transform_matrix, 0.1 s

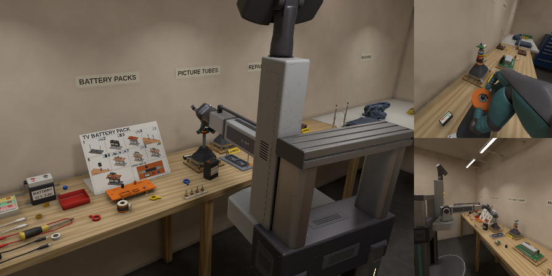R 770 12 1003, 48 16 -86, 31 -95 0, 24, tips 17 17 107, 16 79 106, 7 34 79, -8 30 71, -17 31 63. Base. Camera -748 727 1603, 84 -41 -35, -43 -90 2
matrix: 0.820 0.312 0.480 0.770 0.267 -0.950 0.161 0.012 0.506 -0.004 -0.863 1.003; gripper: 0.024; thumb: 0.017 0.017 0.107; index: 0.016 0.079 0.106; middle: 0.007 0.034 0.079; ring: -0.008 0.030 0.071; little: -0.017 0.031 0.063
base: 0.000 0.000 0.000

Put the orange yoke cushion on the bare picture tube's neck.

gripper: 0.010; thumb: 0.017 0.020 0.106; index: 0.016 0.076 0.105; ring: -0.008 0.029 0.070; little: -0.017 0.031 0.065
